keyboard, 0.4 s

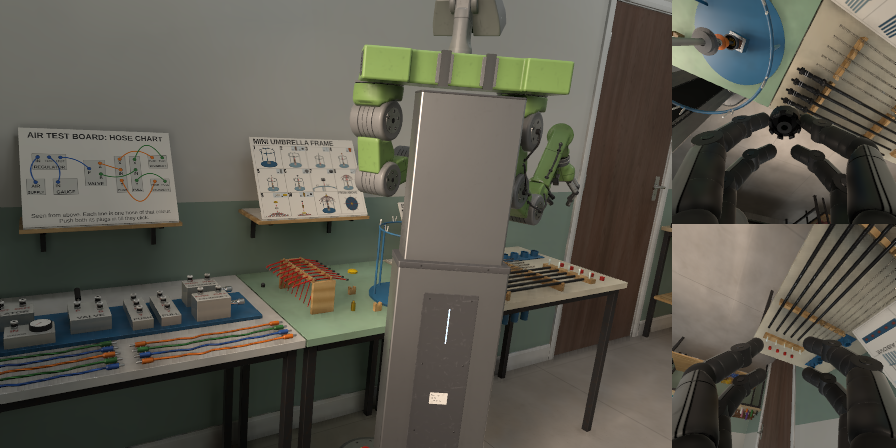R 819 264 1830, 30 89 35, -86 9 51, 39, tips 18 -28 147, 18 27 146, -18 27 146, -18 -27 146. L 453 282 1820, 14 98 -11, 57 1 82, 29, tips 18 22 146, 18 -22 146, -18 -15 145, -18 15 145. Base. Camera 639, 2 22 98, 100 -7 0

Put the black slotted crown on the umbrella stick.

R> a1 r2 s3 L> a1 r1 s3 x15 index 0 2 -1 middle 0 2 -1 ring 0 -3 -1 B -98 2 5.6
